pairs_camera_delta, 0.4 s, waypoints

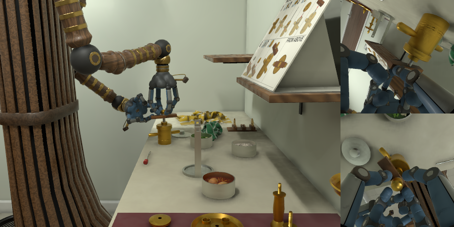R -29 -13 1472, 3 98 19, -91 10 -41, 36, tips 0 -28 179, 28 0 179, 0 28 179, -28 0 178. L -89 10 1493, 65 23 -72, 19 87 45, 14, tips 0 0 178, 34 0 132, 0 -34 132, -34 0 132. Camera 1209, -2 -98 -19

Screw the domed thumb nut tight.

R: position x=+0 y=-1 z=+0 rotation rx=+0.2 ry=-1.9 rz=-0.4 grip=-29 thumb thumb_x=+0 thumb_y=+12 thumb_z=+0 index index_x=-11 index_y=+0 index_z=+0 middle middle_x=+0 middle_y=-12 middle_z=+0 ring ring_x=+11 ring_y=+0 ring_z=+0 | L: position x=+0 y=+0 z=+0 grip=+1 thumb thumb_x=+0 thumb_y=+0 thumb_z=+0 index index_x=+0 index_y=+0 index_z=+0 middle middle_x=+0 middle_y=+0 middle_z=+0 ring ring_x=+0 ring_y=+0 ring_z=+0
